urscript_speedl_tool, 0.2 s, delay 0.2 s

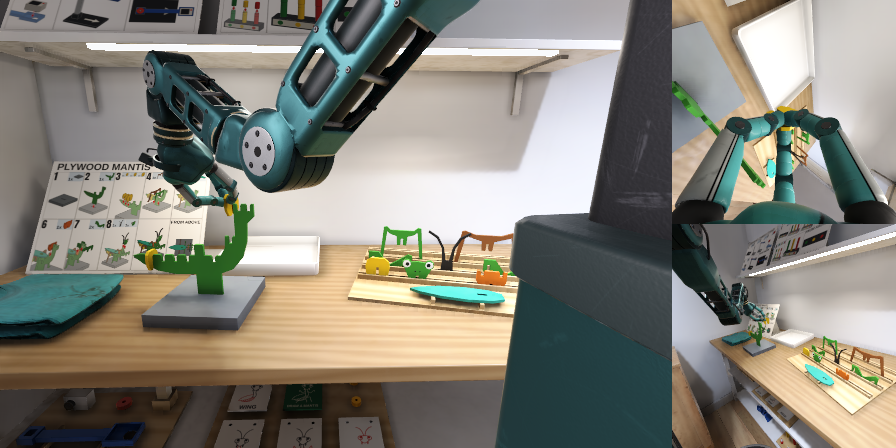R -229 107 660, 29 70 65, 65 -64 40, 1, tips 0 -6 152, 6 3 152, -12 7 152. Base. Camera 1073, 0 24 97, 100 0 0

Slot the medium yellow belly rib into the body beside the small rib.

speedl(in_tool([0.052, -0.204, -0.074, 0.08, 0.27, -0.29]), a=5)
rq_move(242)
set_thumb([0.000, 0.000, 0.000])
set_index([0.000, 0.000, 0.000])
set_middle([0.000, 0.000, 0.000])
set_base([0.000, 0.000, 0.00])
